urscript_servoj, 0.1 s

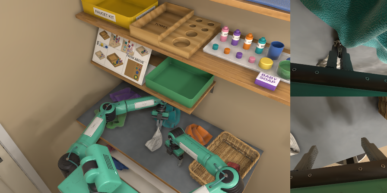R joints 118 30 -115 110 -66 74 -95, 506 -98 82, -7 2 -100, -25 -97 0, 100. L joints 89 19 -95 53 -60 101 -119, 675 122 16, -48 -23 -84, 43 -90 0, 8. Torso joints 491. Base. Camera -155 -465 1362, 54 45 -71, 61 -79 -4
servoj([2.0590, 0.5252, -2.0007, 1.9220, -1.1482, 1.2880, -1.6596]) # right
rq_move(24) # right
servoj([1.5526, 0.3311, -1.6495, 0.9278, -1.0428, 1.7707, -2.0687]) # left
rq_move(237) # left
set_torso([0.491])
set_base([0.000, 0.000, 0.0000])

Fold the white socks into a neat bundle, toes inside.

servoj([1.5655, 0.3424, -1.6518, 0.9626, -1.0583, 1.7535, -2.0594]) # left
rq_move(242) # left
set_base([0.000, 0.000, 0.0005])
